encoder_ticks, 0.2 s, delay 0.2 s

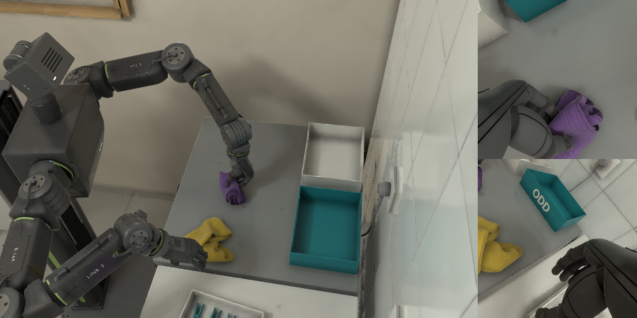R joints 98 92 -89 133 75 -66 36, 419 -322 132, 0 0 -100, 99 15 0, 44, tips 12 11 104, 18 67 105, 3 68 106, -10 68 102, -23 70 92. L joints 103 9 -113 74 108 -72 70, 518 -23 54, -58 -13 -80, -80 -12 59, 10, tips 13 -26 105, 17 -49 105, 4 -48 106, -11 -43 103, -23 -44 92. Torso joints 658. Base. Camera 617 -898 1160, -5 66 -75, 100 1 -6
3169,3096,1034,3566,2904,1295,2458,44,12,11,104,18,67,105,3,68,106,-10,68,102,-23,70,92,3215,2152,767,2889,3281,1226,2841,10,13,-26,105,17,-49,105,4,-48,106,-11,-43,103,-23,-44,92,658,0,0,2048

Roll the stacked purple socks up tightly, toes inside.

3169,3097,1034,3567,2904,1295,2458,44,12,11,104,18,67,105,3,68,106,-10,68,102,-23,70,92,3138,2026,696,2528,3479,1125,2587,0,14,-43,99,17,-42,102,4,-42,103,-10,-42,102,-23,-45,92,658,0,0,2048
